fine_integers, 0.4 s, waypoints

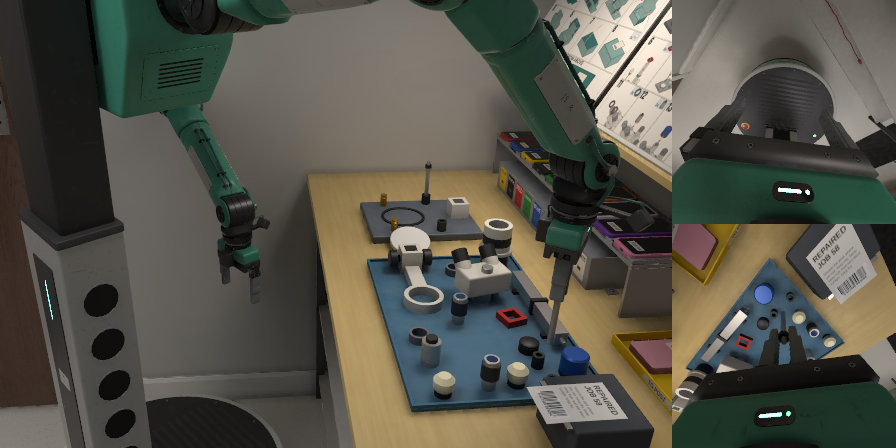R 325 -729 977, -1 0 -100, -95 -31 1, 15. L 269 46 652, 0 0 -100, 0 -100 0, 110. Base. Camera -518 -1132 1494, 62 66 -43, 73 -68 2
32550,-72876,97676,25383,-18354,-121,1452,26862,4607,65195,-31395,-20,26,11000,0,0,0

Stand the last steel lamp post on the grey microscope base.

41134,-59558,101364,25374,-18339,-155,0,26885,4574,65192,-31404,-21,17,11000,5,5,4
